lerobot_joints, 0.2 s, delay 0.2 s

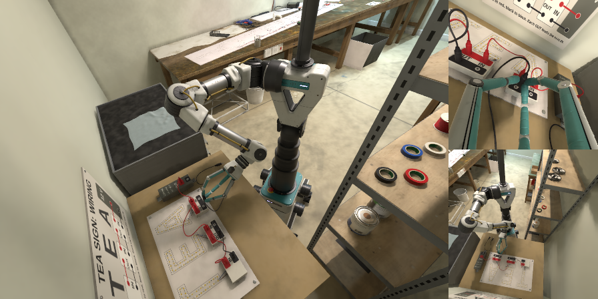R joints 104 23 -127 127 -146 106 51, 550 -193 75, 79 -43 -44, -49 -87 -3, 6, tips 0 -14 199, 5 6 197, -4 6 197. Torso joints 322. Base. Camera 860 178 835, -56 -42 -72, -50 86 -11
{"j1.pos": 103.8, "j2.pos": 23.1, "j3.pos": -126.9, "j4.pos": 126.6, "j5.pos": -146.4, "j6.pos": 106.4, "j7.pos": 51.0, "grip.pos": 4, "thumb_x.pos": 0.0, "thumb_y.pos": -14.1, "thumb_z.pos": 198.8, "index_x.pos": 4.7, "index_y.pos": 5.7, "index_z.pos": 196.9, "middle_x.pos": -4.2, "middle_y.pos": 6.0, "middle_z.pos": 196.8, "t1.pos": 322.1, "forward.pos": 0.0, "left.pos": 0.0, "turn_left.pos": 0.0}

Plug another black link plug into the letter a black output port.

{"j1.pos": 101.7, "j2.pos": 21.4, "j3.pos": -129.5, "j4.pos": 124.0, "j5.pos": -150.9, "j6.pos": 108.8, "j7.pos": 52.7, "grip.pos": 0, "thumb_x.pos": 0.0, "thumb_y.pos": 2.9, "thumb_z.pos": 192.8, "index_x.pos": -5.5, "index_y.pos": -8.0, "index_z.pos": 190.9, "middle_x.pos": 7.8, "middle_y.pos": -4.8, "middle_z.pos": 190.3, "t1.pos": 322.2, "forward.pos": 0.0, "left.pos": -0.1, "turn_left.pos": 0.0}
